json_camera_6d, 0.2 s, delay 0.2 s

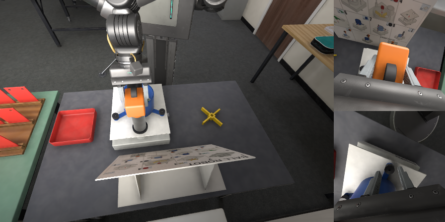R -143 -143 734, -5 58 81, 71 -55 44, 42. L -101 -25 492, 1 86 51, -99 9 -13, 58. Base. Camera 667, 5 -58 -81
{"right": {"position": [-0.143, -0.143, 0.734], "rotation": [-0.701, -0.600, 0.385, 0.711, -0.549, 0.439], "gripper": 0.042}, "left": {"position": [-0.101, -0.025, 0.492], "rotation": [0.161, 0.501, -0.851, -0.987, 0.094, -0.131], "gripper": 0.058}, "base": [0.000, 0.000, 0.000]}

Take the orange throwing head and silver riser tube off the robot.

{"right": {"position": [-0.145, -0.132, 0.750], "rotation": [-0.701, -0.600, 0.385, 0.711, -0.549, 0.439], "gripper": 0.042}, "left": {"position": [-0.101, -0.028, 0.488], "rotation": [0.161, 0.500, -0.851, -0.987, 0.094, -0.131], "gripper": 0.048}, "base": [0.000, 0.000, 0.000]}
